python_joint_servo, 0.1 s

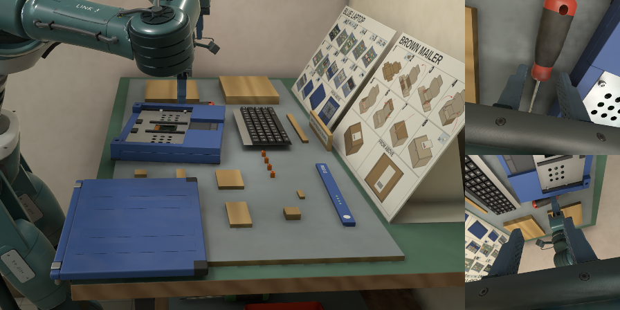R joints 81 46 -63 125 -86 75 5, 383 -49 270, 17 56 -81, -96 27 -1, 50. L joints 98 44 -118 109 -92 67 56, 421 195 50, -1 1 -100, -14 -99 -1, 39. Torso joints 421. Base. Camera 151 -1304 506, 25 90 -37, 97 -25 3
right.servo_j([1.419, 0.795, -1.096, 2.187, -1.508, 1.304, 0.090])
right.gripper.move(0.050)
left.servo_j([1.702, 0.773, -2.060, 1.906, -1.609, 1.173, 0.979])
left.gripper.move(0.039)
torso.move(0.421)
base.move(0.000, 0.000, 0.000)

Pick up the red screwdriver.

left.servo_j([1.667, 0.763, -2.070, 1.889, -1.640, 1.145, 0.986])
